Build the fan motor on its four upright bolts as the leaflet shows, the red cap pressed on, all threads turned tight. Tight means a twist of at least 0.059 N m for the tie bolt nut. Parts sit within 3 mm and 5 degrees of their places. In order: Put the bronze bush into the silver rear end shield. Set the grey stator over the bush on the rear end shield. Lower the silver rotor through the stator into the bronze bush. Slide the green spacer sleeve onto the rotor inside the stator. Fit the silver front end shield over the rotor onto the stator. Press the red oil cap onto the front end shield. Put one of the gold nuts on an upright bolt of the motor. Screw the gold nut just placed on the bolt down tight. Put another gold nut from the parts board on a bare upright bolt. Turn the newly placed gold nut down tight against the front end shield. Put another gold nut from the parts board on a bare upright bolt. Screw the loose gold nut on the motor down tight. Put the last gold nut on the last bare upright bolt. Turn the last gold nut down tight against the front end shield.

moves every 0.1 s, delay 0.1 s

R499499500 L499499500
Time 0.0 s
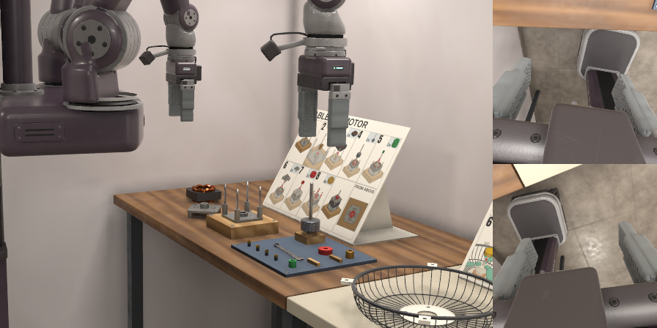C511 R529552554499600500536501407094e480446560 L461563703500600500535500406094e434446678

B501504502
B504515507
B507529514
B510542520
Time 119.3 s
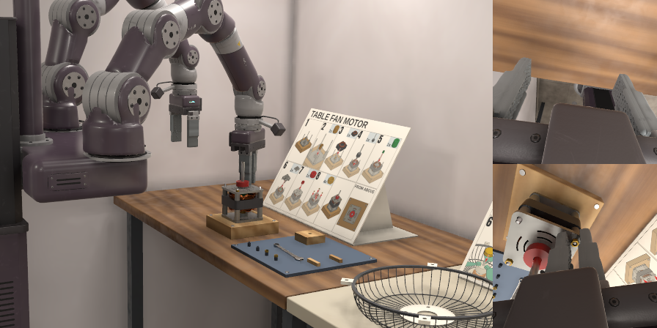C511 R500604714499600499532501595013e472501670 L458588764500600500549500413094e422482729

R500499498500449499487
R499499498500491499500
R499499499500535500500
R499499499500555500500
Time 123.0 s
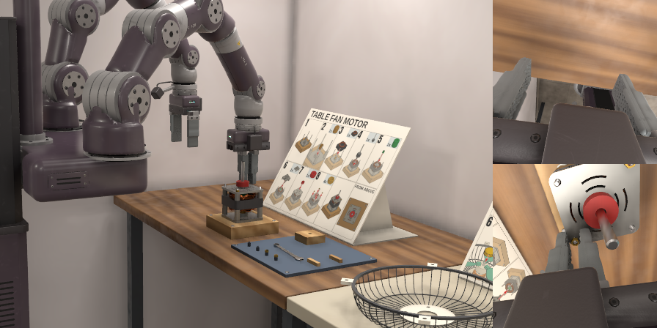C511 R500604714500600500415500447013e472500670 L458588764500600500549500413094e422482729

R499500499500440500500
R499499499500440500500
R500499498500439500500
R500499498500440500500
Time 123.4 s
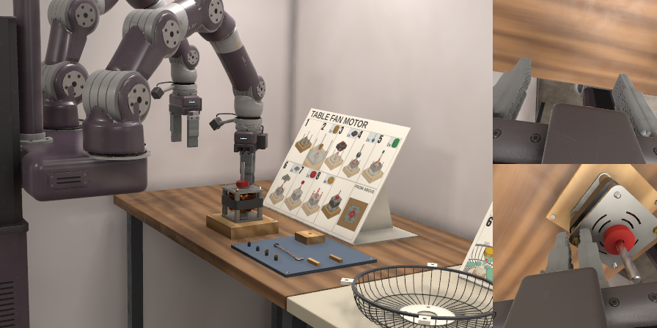C511 R500604714500600500478500403013e473500670 L458588764500600500549500413094e422482729

R500499499500440500500
R499499499500440499500
R499499499500440499500
R499499499500441500500
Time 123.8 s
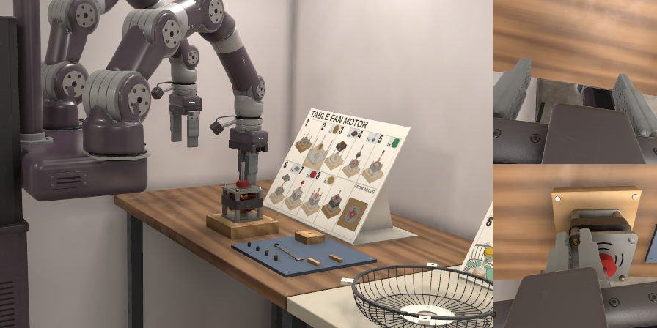C511 R500604714500600500563500422013e473500670 L458588764500600500549500413094e422482729

R500499499500440500500
R500499498500440500500
R500499498500440500500
R500499499500440499500
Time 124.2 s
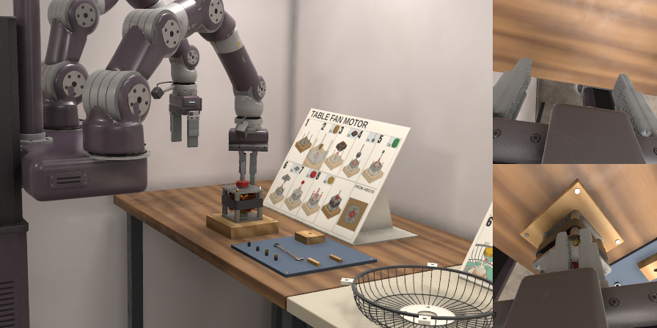C511 R500604714499600500599501511013e473500670 L458588764500600500549500413094e422482729

R500499499500440499500
R499499499500441500500
R499499499500440500500
R500499499500440499500
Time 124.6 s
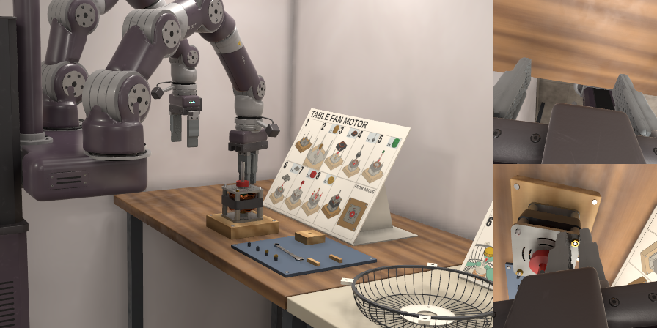C511 R500604714499600500553501585013e473500670 L458588764500600500549500413094e422482729

R500499499500440499500
R500499499500449500487
R500499499500489500500
R500499499501534500500
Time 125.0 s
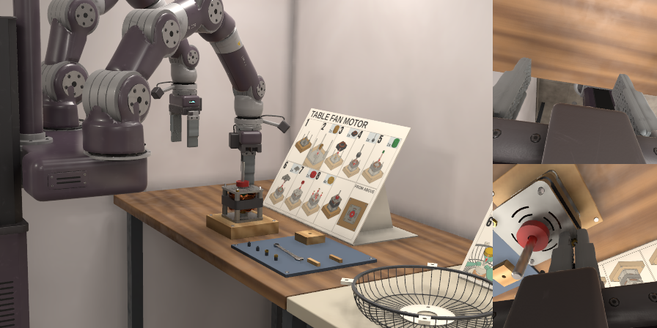C511 R500604714500600499480501598007e472500670 L458588764500600500549500413094e422482729

R500499499501556500500
R500499499500561500500
R500499499500560500500
R500499499500559500500
